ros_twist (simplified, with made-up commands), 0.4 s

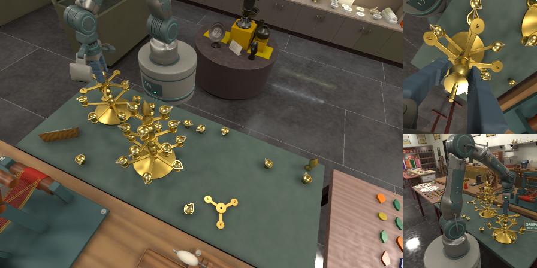R 456 1 230, 1 0 -100, 81 59 0, 44. Base. Camera 874 710 878, -53 -26 -81, -54 84 9

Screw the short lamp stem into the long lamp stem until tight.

twist: {linear: {x: -0.038, y: 0.018, z: -0.001}, angular: {x: -0.01, y: -0.01, z: 2.21}}
gripper: {position: 0.044}
cmd_vel: {linear: {x: 0.000, y: 0.000}, angular: {z: 0.000}}
